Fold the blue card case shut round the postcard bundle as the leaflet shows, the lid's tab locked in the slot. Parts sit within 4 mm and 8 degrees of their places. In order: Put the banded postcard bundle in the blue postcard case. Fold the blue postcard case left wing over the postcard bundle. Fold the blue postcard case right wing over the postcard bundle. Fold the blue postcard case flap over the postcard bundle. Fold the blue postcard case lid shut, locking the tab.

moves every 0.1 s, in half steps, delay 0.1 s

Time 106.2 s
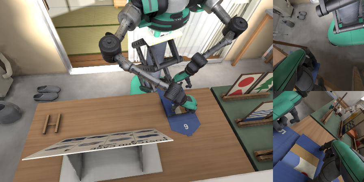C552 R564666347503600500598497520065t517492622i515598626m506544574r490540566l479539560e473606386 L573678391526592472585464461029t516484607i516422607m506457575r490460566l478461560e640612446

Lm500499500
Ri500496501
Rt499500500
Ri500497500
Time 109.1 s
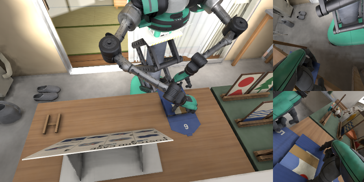C552 R565666347506600501598494521066t517491622i515599625m506544574r490540566l479539560e473607386 L573678391526592472584464460030t516484607i516422608m506456574r490460566l478461560e640612446

hold
hold
hold
Ri500498500 Li500501500
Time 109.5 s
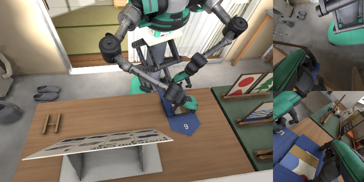C552 R566666347507600501598493520065t518491622i516597626m506544574r490540566l479539560e473607386 L573678391526592472584464460030t516484607i516422608m506456574r490460566l478461560e640612446

hold
Lm500501501
hold
Rt500501501
hold
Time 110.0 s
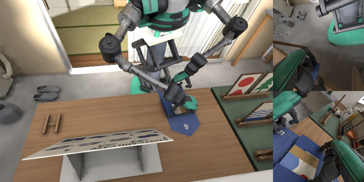C552 R566666347507600501598493521065t518491622i515597626m506544574r490540566l479539560e473607387 L573678391526592472584464460029t516484607i516422608m506457575r490460566l478461560e640612446

hold
Ri501497501 Lm500499499
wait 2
Ri501497501
hold
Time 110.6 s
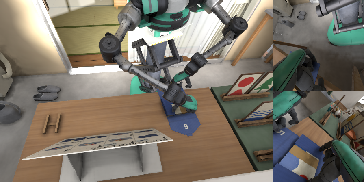C552 R566666347507600501598493520064t518491623i515597626m506544574r490540566l479539560e473607387 L573678391526592472584464460029t516484607i516422608m506456574r490460566l478461560e640612446

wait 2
Ri501498500
hold
Ri501499500 Li500499500
hold
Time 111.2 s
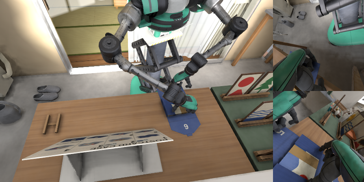C552 R566666347507600501598493520064t518491623i516596626m506544574r490540566l479539560e473607387 L573678391526592472584464460029t516484607i516422608m506456574r490460566l478461560e640612446

Rt501500500 Lm500500501
hold
hold
Li500501500
Rt501500500i500498501
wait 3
Ri501499500
Ri501500500
